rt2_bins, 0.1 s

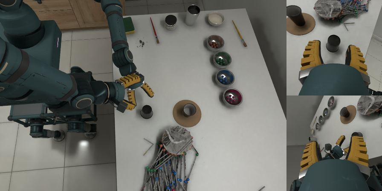R 521 -248 261, 77 21 -60, -28 -74 -61, 69. L 554 -211 86, 35 -75 -57, -91 -43 0, 61. Camera 527 -518 896, 4 37 -93, 100 -9 1

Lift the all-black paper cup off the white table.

0 124 128 130 129 128 127 55 128 128 128 128 128 128 80
